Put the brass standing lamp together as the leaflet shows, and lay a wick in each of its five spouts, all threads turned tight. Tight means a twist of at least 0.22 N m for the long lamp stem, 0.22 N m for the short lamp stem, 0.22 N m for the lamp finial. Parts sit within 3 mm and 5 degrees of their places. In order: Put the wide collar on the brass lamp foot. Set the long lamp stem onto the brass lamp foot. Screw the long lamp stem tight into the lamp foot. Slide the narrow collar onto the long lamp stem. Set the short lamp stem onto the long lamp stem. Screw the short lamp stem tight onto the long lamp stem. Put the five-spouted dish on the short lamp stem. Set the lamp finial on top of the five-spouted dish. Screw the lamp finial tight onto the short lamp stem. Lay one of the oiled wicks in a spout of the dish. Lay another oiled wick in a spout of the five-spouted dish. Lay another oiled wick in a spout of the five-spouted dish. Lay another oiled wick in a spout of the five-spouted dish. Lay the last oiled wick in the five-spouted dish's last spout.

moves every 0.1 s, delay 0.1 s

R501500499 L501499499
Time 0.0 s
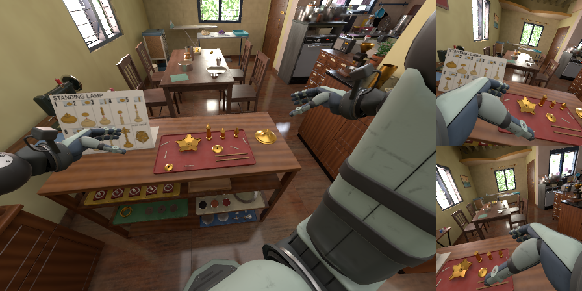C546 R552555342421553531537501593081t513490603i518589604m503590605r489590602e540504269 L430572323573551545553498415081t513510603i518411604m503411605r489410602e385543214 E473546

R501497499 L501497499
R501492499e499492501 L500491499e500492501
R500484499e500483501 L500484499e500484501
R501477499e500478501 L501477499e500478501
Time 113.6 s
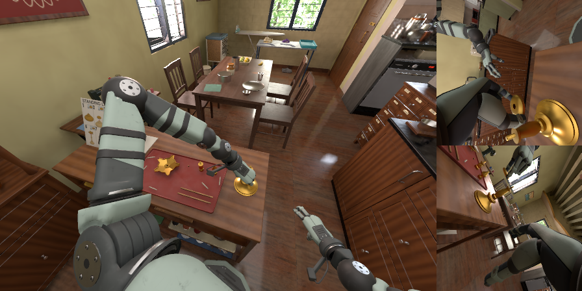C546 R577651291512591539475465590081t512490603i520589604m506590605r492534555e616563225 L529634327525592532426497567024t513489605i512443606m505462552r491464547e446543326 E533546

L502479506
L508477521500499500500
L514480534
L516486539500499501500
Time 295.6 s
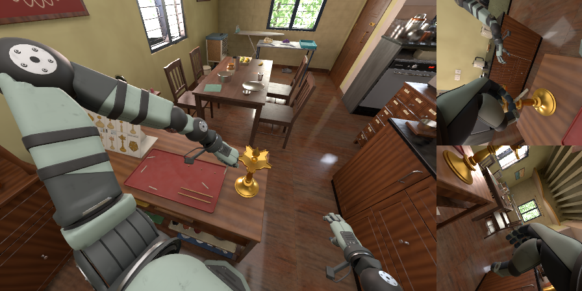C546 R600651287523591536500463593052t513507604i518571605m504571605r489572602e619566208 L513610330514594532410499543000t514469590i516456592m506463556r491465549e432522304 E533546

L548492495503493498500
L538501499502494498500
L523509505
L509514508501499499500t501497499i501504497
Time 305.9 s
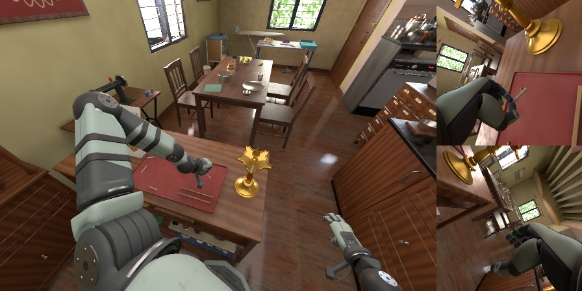C546 R600651287523591536500463593052t513507604i518571605m504571605r489572602e620566207 L486651351488599512429500429000t515469590i516455591m506463557r492465551e429548323 E533546

L520443509502497502500
L518441503503497502500
L519442495503497503500
L522444489503497503500
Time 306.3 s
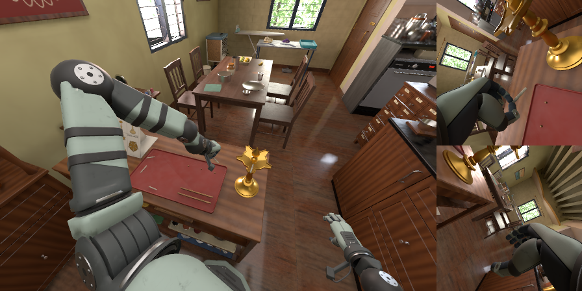C546 R599651286523591536500463593052t513507604i518571605m504571605r489572602e619566207 L494627355485598514432500427000t515469590i516455591m506463557r492465551e437530314 E533546

L527449482502497503500
L531453476502498503500e527472470
L534458472502499503500
L538463470503500502500
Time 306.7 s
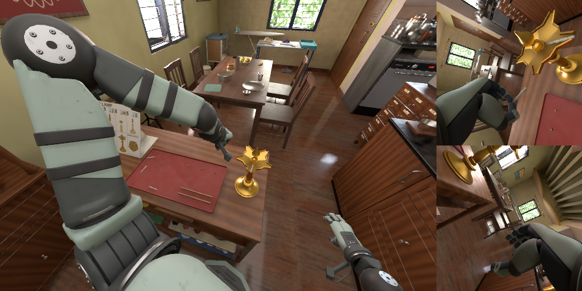C546 R600651287523591536500463593052t513507604i518571605m504571605r489572602e619566207 L505606348479596517435499424000t515469590i516455591m506463557r492465551e448515301 E533546

L543471469503501502500
L547478469502501503500e540494483
L551487472502501503500e545500490
L553497477502500502500e552505489
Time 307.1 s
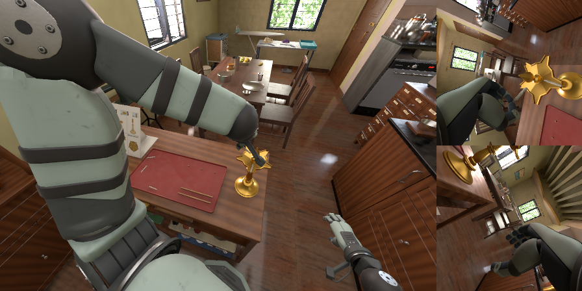C546 R600651287523591536500463593052t513507604i518571605m504571605r489572602e619566208 L526592334475595521434500425000t515469590i516455591m506463557r492465551e468509289 E533546

L549515490503499503500t499499500
L542530503503498503500
L529535511502498502500
L515533513502499501500
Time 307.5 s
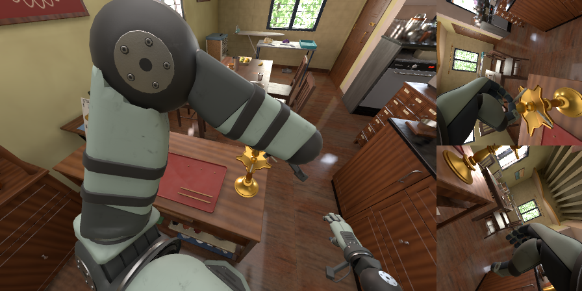C546 R599651287523591536500463593052t513507604i518571605m504571605r489572602e619566208 L544598330471593524435499424000t514469590i516455591m506463557r492465551e486514287 E533546

L501527511
L492520508
L492511504
hold
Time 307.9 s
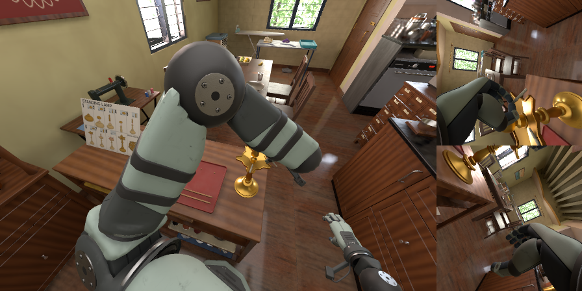C546 R599651287523591536500463593052t513507604i518571605m504571605r489572602e619566207 L547611335470592525436500423000t514469590i516455591m506463557r492465551e495521291 E533546

hold
L499499499
L498500499
L495505500500499500500
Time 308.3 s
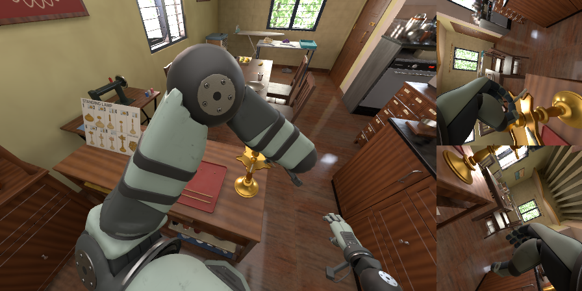C546 R599651287523591536500463593052t513507604i518571605m504571605r489572602e619566208 L547611335470592525436500423000t514469590i516455591m506463557r492465551e495521291 E533546

L493511501500498500500
L493513502
L494512502
L495509502
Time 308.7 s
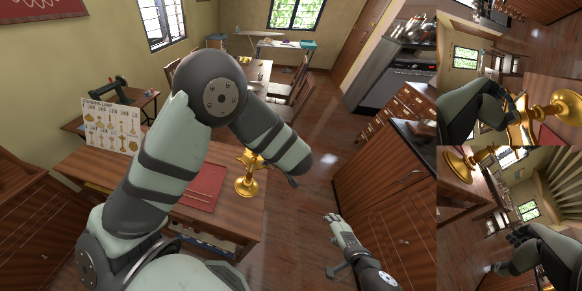C546 R599651287523591536500463593052t513507604i518571605m504571605r489572602e619566208 L545615336469592524438500422000t514469590i516455591m506463557r492465551e496523292 E533546

L495508501
L496507501
L497507501
L497504500
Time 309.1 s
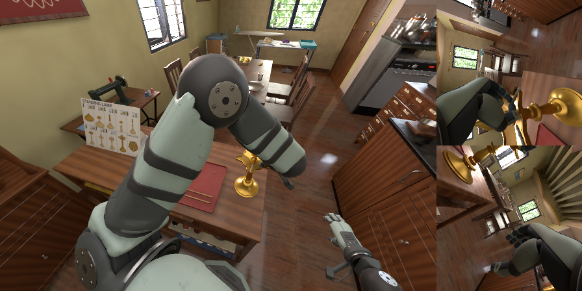C546 R599651287523591536500463593052t513507604i518571605m504571605r489572602e619566208 L544619336469592524438500422000t514469590i516455591m506463557r492465551e497524294 E533546

Lt501499500
Lt500499500i500501500
L499500499t500501500i500499500
hold
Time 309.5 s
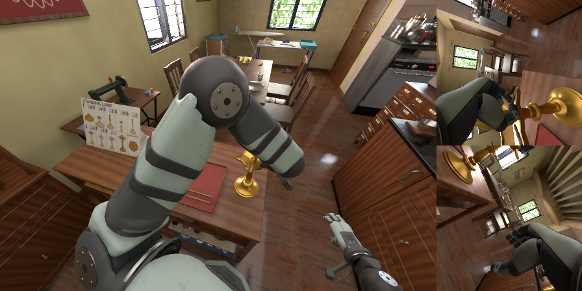C546 R599651287523591536500463593052t513507604i518571605m504571605r489572602e619566208 L543620337469592524438500422000t514470591i516455591m506463557r492465551e497525294 E533546

Li500498500
Lt500502500
Lt500504500i499496501
Lt500507501i499490501m500500502r500500501
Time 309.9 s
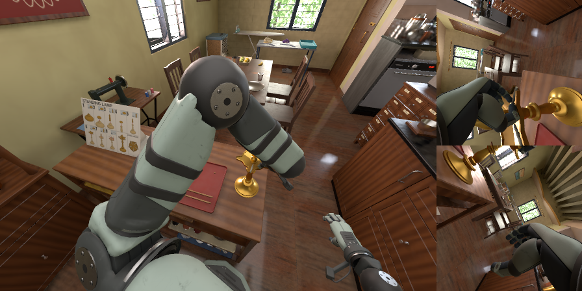C546 R599651287523591536500463593052t513507604i518571605m504571605r489572602e619566208 L543620336469592524438500422000t513471591i516454591m506463557r492465551e497525294 E533546

Lt501505500i499489500m500501503r500501503
Li499489501m500501503r500501504
Li499492501m500500503
L499500501
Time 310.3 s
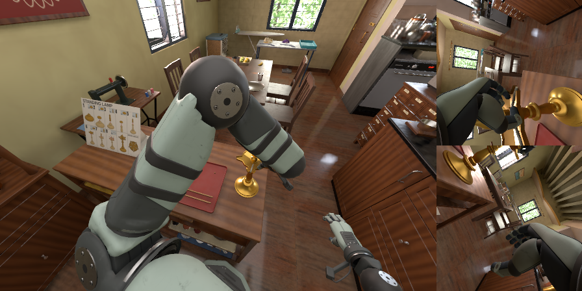C546 R599651287523591536500463593052t513507604i518571605m504571605r489572602e619566208 L544619337469592524438500422011t514476590i514443591m506464560r492466555e497525294 E533546

L499499501t501498499i500501500
Lt501496498i501505499m500500499r500500498
Lm500500497
Lr500500498
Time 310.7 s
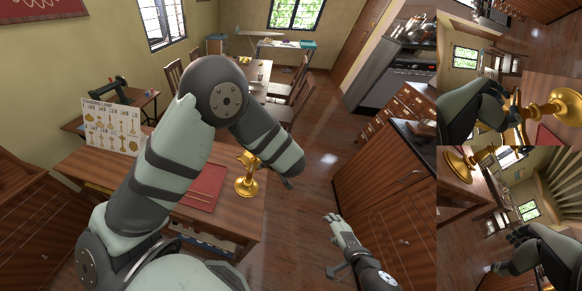C546 R599651287523591536500463593052t513507604i518571605m504571605r489572602e619566208 L544619337469592524438500422007t515474589i515445591m506463561r492466554e497525294 E533546

Lt500499500m500500497r500500498
Lt500499500i500501500m500500497r500500498
Lt499504502i499498502m499500504r500500503
L498500500
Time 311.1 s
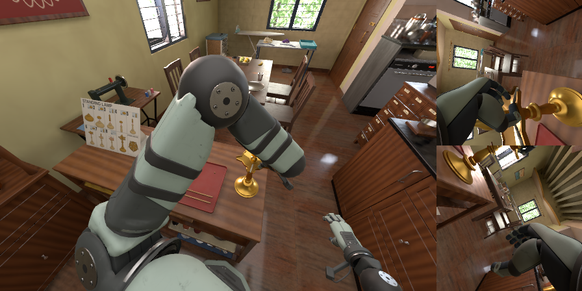C546 R599651287523591536500463593052t513507604i518571605m504571605r489572602e619566208 L544619337469592524438500422005t515473589i515447591m505463558r492466552e497524294 E533546

L497500500m500500505
hold
Li500499501
hold
hold
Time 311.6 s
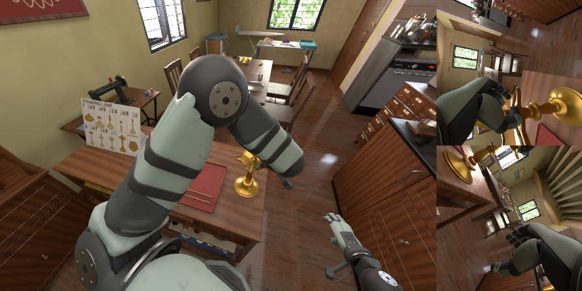C546 R599651287523591536500463593052t513507604i518571605m504571605r489572602e619566208 L543619337469592524438500422010t514476591i514445592m505464562r492466555e497524294 E533546

L501489498
L504477496
L505468495i500501499
L503464495500499499500
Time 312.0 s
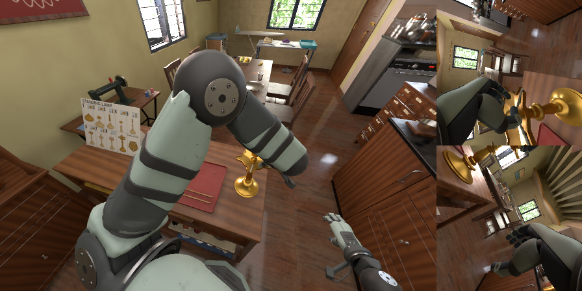C546 R599651287523591536500463593052t513507604i518571605m504571605r489572602e619566207 L545613335469592524438500422010t514476591i514444593m505463562r492466555e494521291 E533546

L494458500499499498500
L483455506497499497500
L467456513496500496500
L455462517495500494500t500502500i500498500e439484511
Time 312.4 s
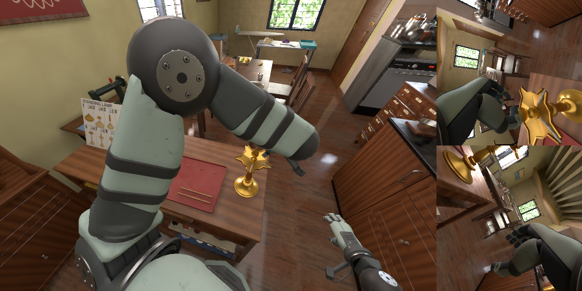C546 R599651287523591536500463593052t513507604i518571605m504571605r489572602e618566208 L542598336471593523438500421010t514476591i514445592m505463562r492466555e485515289 E533546

L444475518494501493500t500505501i500495500e429492516
L438491516494502493500t499508501i499492500e426501517
L438509512494503493500t499510501i498490500e426513521
L441522508493504493500t499511501i498489501e423530532
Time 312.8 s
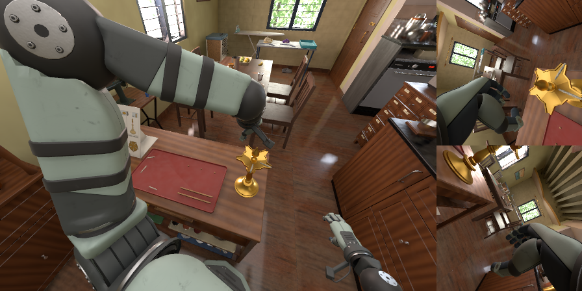C546 R599651287523591536500463593052t513507604i518571605m504571605r489572602e619566207 L519587344482597515436500423019t514482592i514439592m505463562r492466555e448512296 E533546

L444531505494503494500e422550539
L446536504494502494500e424568536
L447539503494500494500i500499500e430578524
L447539502495499494500e437580507
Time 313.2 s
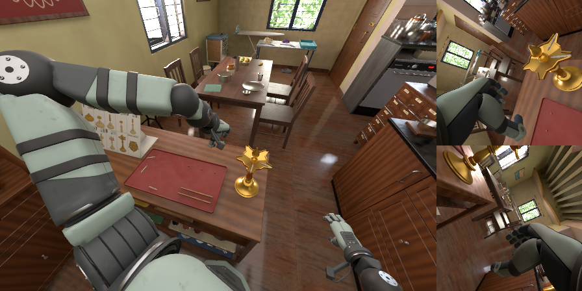C546 R600651287523591536500463593052t513507604i518571605m504571605r489572602e619566207 L498599346491599508434500425032t513491592i512430593m505463562r492466555e423530308 E533546

L452536500496498495500e449579496
L458533498496498495500e462586491
L461532498496498496500e474593487
L460532499495497496500e483589478
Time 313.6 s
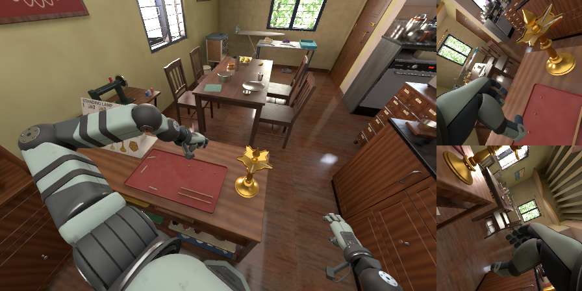C546 R600651287523591536500463593052t513507604i518571605m504571605r489572602e620566207 L478614347499600501435501424033t513492592i512430593m505463562r492466555e400566307 E533546

L454534499495495496500e486572464
L449535498496494495500e485550452
L446536496496492495500e483531445
L445536496496492495500e484515446
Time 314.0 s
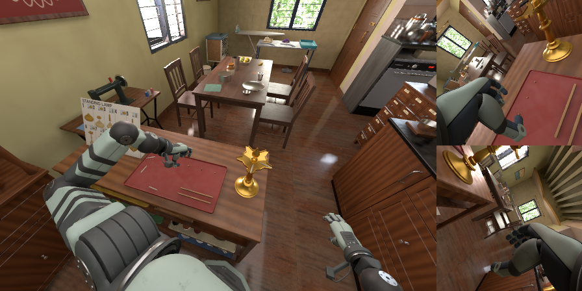C546 R600651286523591536500463593052t513507604i518571605m504571605r489572602e620566207 L459629347507600495440500420033t513492592i512430593m505463562r492466555e394598293 E533546

L446534496497492495500e485500449
L446535496497491495500e489496456
L446535496497491496500e495502464
L447536495498491496500
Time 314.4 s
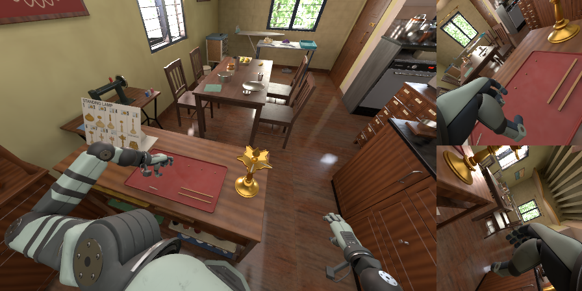C546 R600651287523591536500463593052t513507604i518571605m504571605r489572602e620566208 L434646346516598490452500413033t513492592i512430593m505463562r492466555e388602268 E533546

L450536494498491496500
L457535494498493496500
L467533495499495497500
L483530496
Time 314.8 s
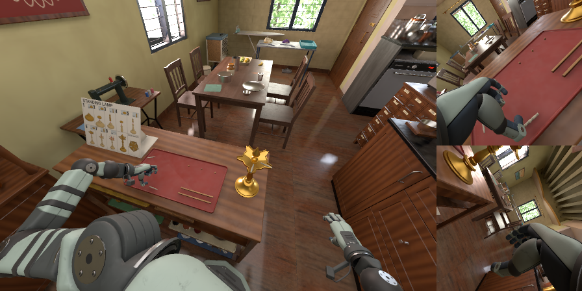C546 R600651287523591536500463593052t513507604i518571605m504571605r489572602e620566208 L414661344523597490462500408033t513492592i512430593m505463562r492466555e388605262 E533546

L495523498500499500500
L500512499
hold
hold
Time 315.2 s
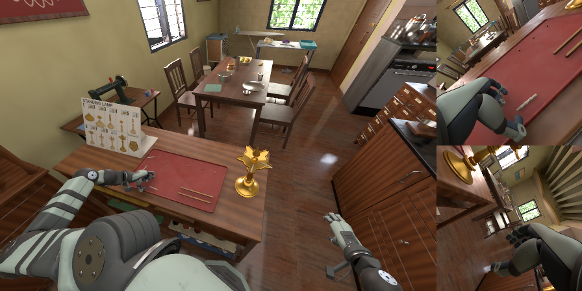C546 R600651287523591536500463593052t513507604i518571605m504571605r489572602e620566208 L411670344524596490463500407033t513492592i512430593m505463562r492466555e389606262 E533546

hold
hold
hold
L501499499
L502499499
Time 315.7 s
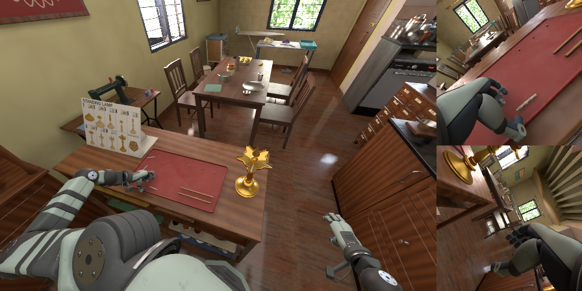C546 R600651287523591536500463593052t513507604i518571605m504571605r489572602e620566208 L411669344524597490463500407033t513492592i512430593m505463562r492466555e389606262 E533546

hold
hold
L502499499
L509502502e503506501
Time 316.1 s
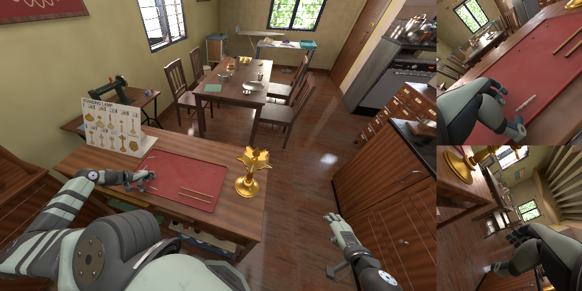C546 R600651287523591536500463593052t513507604i518571605m504571605r489572602e620566208 L411669344524597490463500407033t513492592i512430593m505463562r492466555e389606262 E533546

L516506504500499500500e505511503
L517508504
L512509502
L506509501
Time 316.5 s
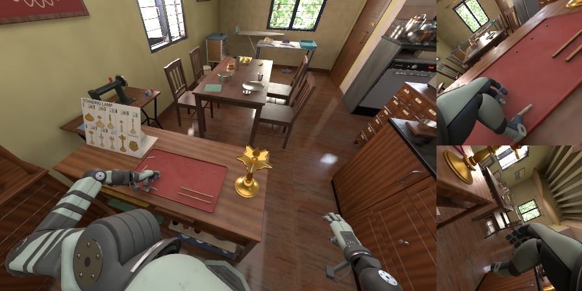C546 R600651287523591536500463593052t513507604i518571605m504571605r489572602e620566208 L417672345524597490464499407033t513492592i512430593m505463562r492466555e390609263 E533546

L502509500
L502506504
L503505508t499500500
L504505512
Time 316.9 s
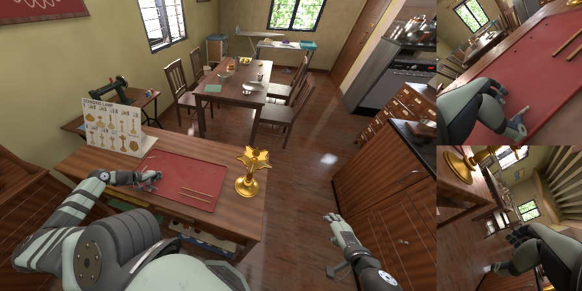C546 R600651287523591536500463593052t513507604i518571605m504571605r489572602e620566209 L419674348524597490464500407032t514492592i513431592m505463562r492466555e391610266 E533546

L504504512i500498501
L502500506i500497501
L499496500t499498500i500501500
L496494497t500494499i501506499
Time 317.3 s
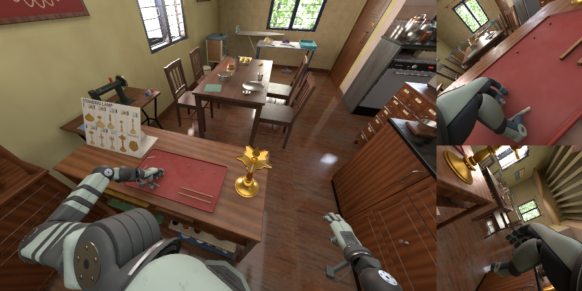C546 R600651287523591536500463593052t513507604i518571605m504571605r489572602e620566208 L420674351524597490464499407032t513492592i513430592m505463562r492466555e391610269 E533546

L494493495t501491499i501510499
L492494495t501490499i501510500
L492495496t501490499i500505500
L492496497t501492500i501505500
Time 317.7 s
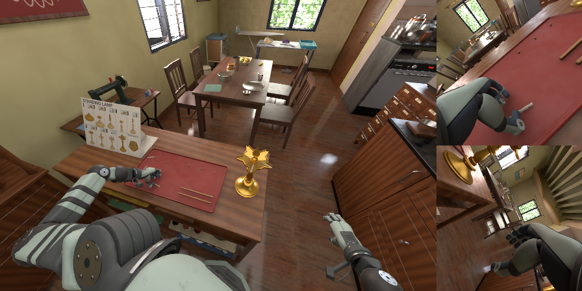C546 R600651287523591536500463593052t513507604i518571605m504571605r489572602e620566208 L417672349524597490464499407018t514482591i514441592m505463562r492466555e390609268 E533546

L492496497t500501500i501503499
L492496497t499500499i501508497m500500498r500500498
L492496496t500503500i500502500m499500500r500500501
L492496496t501498500r500500501e500500498
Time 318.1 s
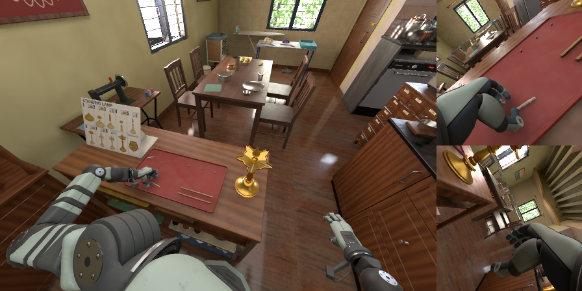C546 R600651287523591536500463593052t513507604i518571605m504571605r489572602e620566207 L414670348524597490464499407011t514479590i515447590m505463562r492466555e390607267 E533546

L493496496t501499500i500500501m500500501r500500501
L495497498t501493498i501506498m500500498r500500498
Lt500498500i500499500m501500500r500500499
Lm500500501r500500501
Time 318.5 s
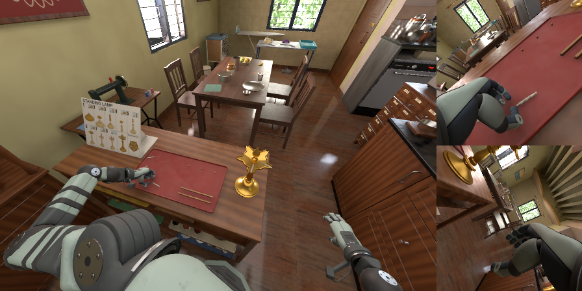C546 R600651287523591536500463593052t513507604i518571605m504571605r489572602e620566208 L411669348524597490464499407007t515476590i515449590m505464561r492466555e390607266 E533546

Lr500500501
L502500498
L508501496501502500500
L514503494500504500500
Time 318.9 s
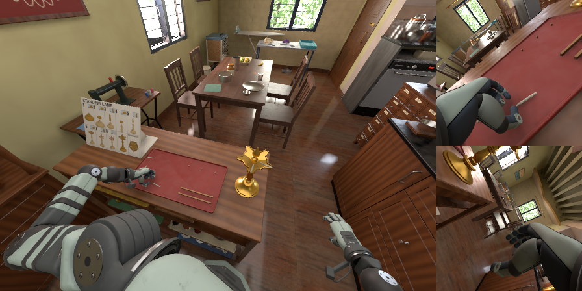C546 R600651287523591536500463593052t513507604i518571605m504571605r489572602e620566208 L412669347524597490464500407009t515476590i515445591m505464563r492466556e390607266 E533546

L518504492500506500500
L519505493500506500500
L514507494500505500500
L508508496
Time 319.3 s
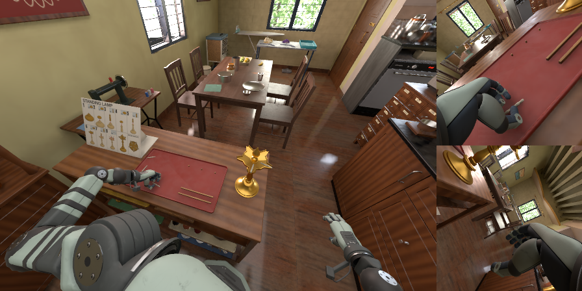C546 R600651287523591536500463593052t513507604i518571605m504571605r489572602e620566208 L420672345523597488456499410009t515476590i515445591m505464563r492466556e390608266 E533546

L504509497
L501509498
L500505499e503505500
hold
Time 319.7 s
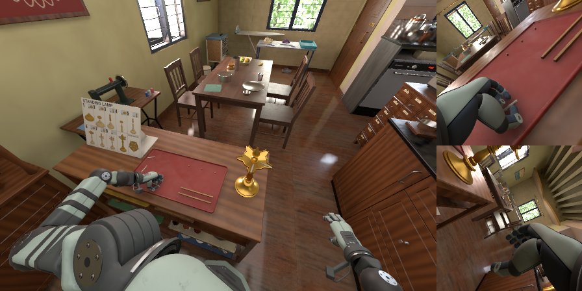C546 R600651287523591536500463593052t513507604i518571605m504571605r489572602e620566208 L421675345523597488455500411009t515476590i515445591m505464563r492466556e391610266 E533546

Lt500497501i500502501
Lt500496501i500504501
hold
Li500504501
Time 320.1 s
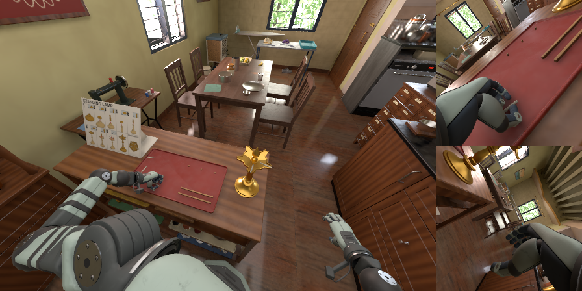C546 R600651287523591536500463593052t513507604i518571605m504571605r489572602e620566208 L421675345523597488455500411005t515473590i515448591m505464563r492466556e391610266 E533546

Lt499498501i500504501
Li500504501
Lt499498500i500504500
Lt499497500i500505500
